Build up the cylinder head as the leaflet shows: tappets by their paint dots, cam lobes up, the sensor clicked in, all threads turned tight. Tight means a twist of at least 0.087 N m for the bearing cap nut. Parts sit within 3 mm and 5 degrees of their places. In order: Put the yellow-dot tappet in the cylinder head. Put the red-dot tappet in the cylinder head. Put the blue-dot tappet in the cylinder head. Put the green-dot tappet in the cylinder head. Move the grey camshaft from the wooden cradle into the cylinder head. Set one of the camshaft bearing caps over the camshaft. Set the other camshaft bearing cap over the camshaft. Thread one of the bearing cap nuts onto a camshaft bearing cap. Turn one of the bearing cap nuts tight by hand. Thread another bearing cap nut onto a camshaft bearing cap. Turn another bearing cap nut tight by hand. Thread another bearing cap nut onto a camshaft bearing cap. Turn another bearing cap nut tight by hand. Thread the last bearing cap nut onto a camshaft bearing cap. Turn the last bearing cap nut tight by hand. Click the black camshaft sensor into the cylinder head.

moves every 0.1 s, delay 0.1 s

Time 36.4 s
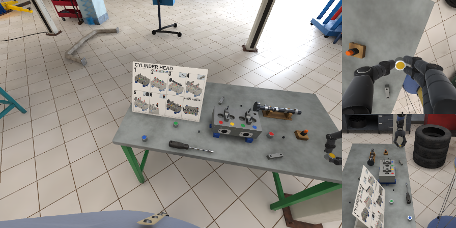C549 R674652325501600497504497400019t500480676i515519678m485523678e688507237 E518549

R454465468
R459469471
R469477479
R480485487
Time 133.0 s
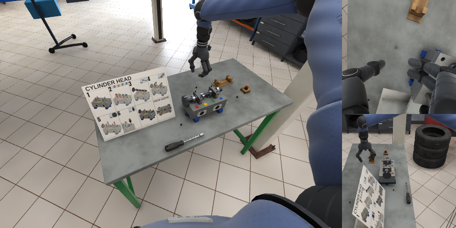C549 R543643461500600499562499422054t500454674i515529661m485531661e601524376 E488549

R501538506t500510492m500494500
R500539501t500508497
R500539499t500506499
R499534498t500505500
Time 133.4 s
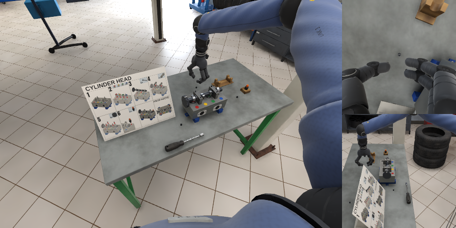C549 R544661466500600499565499424031t500469659i515523661m485522661e596534379 E488549

R499526498t500503500i500499499m500499499
R500515498t500504499i500497499m500497499
Rt500501500i500499500m500500499
Rt500503499i500497499m500498499
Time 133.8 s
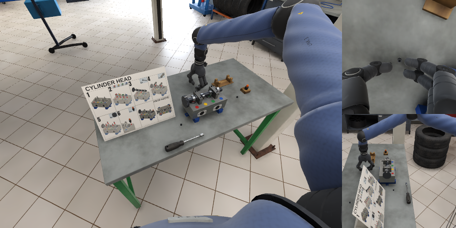C549 R544674466500600500565500424024t500474658i515521660m485521660e595541380 E488549

Rt500502500i500501500m500502500
Rt500502500
R499499499
hold
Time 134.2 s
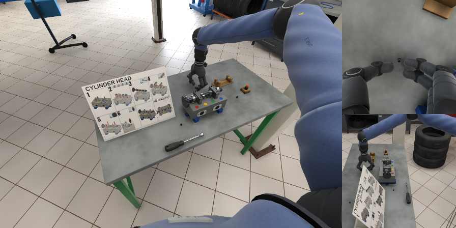C549 R544674466500600500565500424021t500477658i515520660m485520659e596541380 E488549

hold
hold
R499501499500508500500
R499505500500516500500t500503499i500497499m500498499
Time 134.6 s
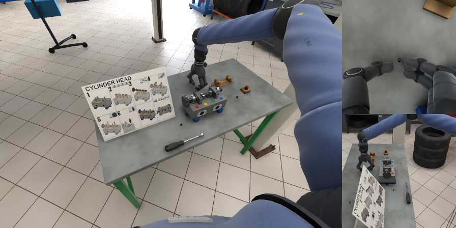C549 R544674466500600500564500423022t500477658i515521660m485522660e596541380 E488549

R499508500500517500500t500501500i500499500m500499500
R499507500500513500500t500504499i500497499m500497499
R500504499501507500500t500506497i500495498m500495498
R499502498t500500501i500499500m500500501
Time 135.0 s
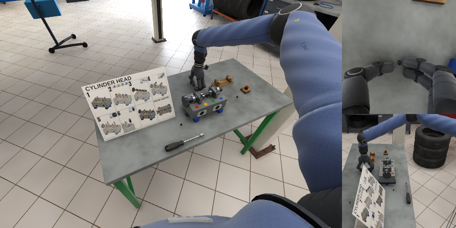C549 R543678466500600500546500411017t500480657i515519659m485520659e595546380 E488549

Rt500502500i500498500m500498500
Rt500497503i500502502m500501502
Rt500498501
Rm500501501
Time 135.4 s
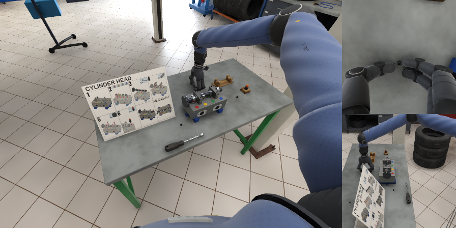C549 R543678466500600501545500411014t500481658i515518659m485518659e596546380 E488549

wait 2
R500497499t500505500i500496500m500496500
R501496499
R500496499500499500500t500505500i500495500m500495500
Rt500504500i500495500m500495500
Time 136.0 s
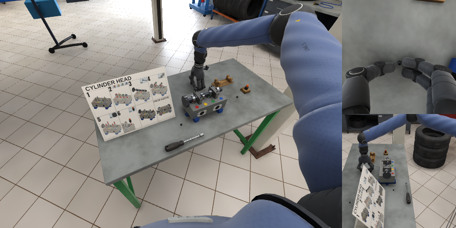C549 R544678466500600501545500411011t500483658i515516660m485516660e596546380 E488549

Rt500503500i500495500m500495500
Rt500503500i500495500m500495500
Rt500501500i500498500m500495500
Rt500500499i500499499m500501500
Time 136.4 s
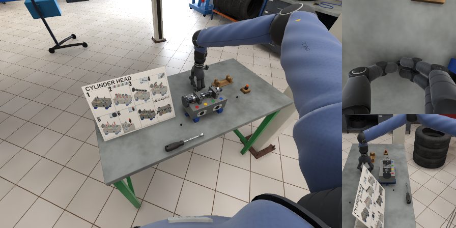C549 R544677466500600500546500411002t500486659i515512660m485511660e596546380 E488549

Rt500502498i500498498m500500499
Rt500504497i500496497m500499498
R500497498i500496498
R500489497i500495498m500498499
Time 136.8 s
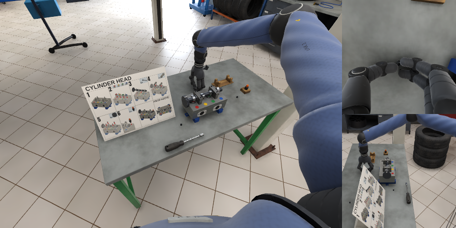C549 R544677466500600500546500411001t500486658i515512660m485509659e596546380 E488549

R499480494500499500500t500504498
R498469485500491500500m500499500
R498462475500481499500e513470493
R499458469500472500500e517464490
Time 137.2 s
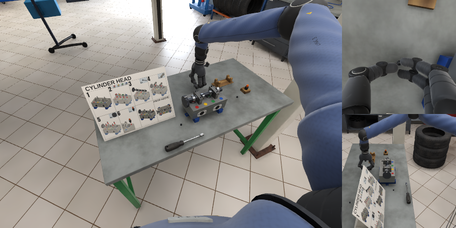C549 R543670463500600501550501414000t500487658i515512661m485507658e600541378 E488549

R498459467499467500500
R498461467499463500500e520477488
R497463468499461500500e519484489
R499466468498461499500
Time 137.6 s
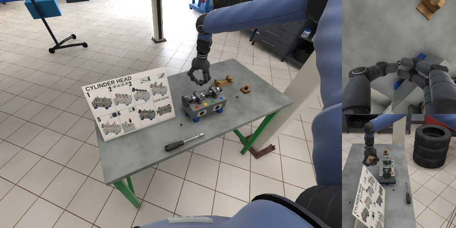C549 R543652449500600502588501452000t500487658i515512661m485507658e610526373 E488549

R498468466498460499500
R497471463499459500500
R497473461499460500500
R498478458498461500500e513479486
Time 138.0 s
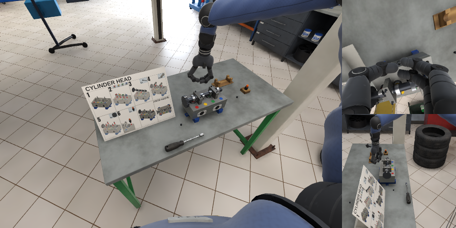C549 R543641436500600502600500502000t500487658i515512661m485507658e618515366 E488549

R498484454498461500500
R497490451499463500500t500504498i500494497m500499500
R497496450499467500500
R497499456499474500500
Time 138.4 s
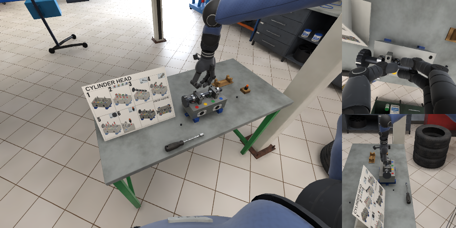C549 R542634415500600501579499561000t500487658i515512661m485507658e626507359 E488549

R498502465499482500500e508496493
R498505477499491500500e502500498
R499507486499497500500
R499505493
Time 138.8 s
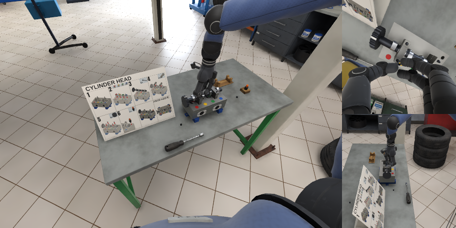C549 R542635403500600501564499577000t500487658i515512661m485506658e629505356 E488549

R499501497499500500500
R499498499
hold
hold
